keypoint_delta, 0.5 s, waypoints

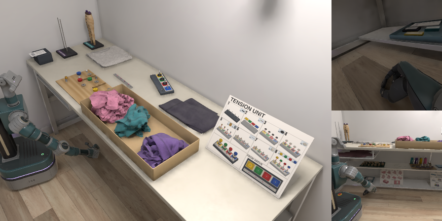R -687 1812 1810, -66 68 32, 44 0 90, 15, tips 15 26 124, 15 68 125, 6 44 68, -10 41 61, -21 41 54. Base. Camera 1827, 0 60 80, 100 0 0

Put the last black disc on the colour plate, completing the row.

R501500500507502513494502486t500504499i501497500m500500499r500500500l500500499 B500500500
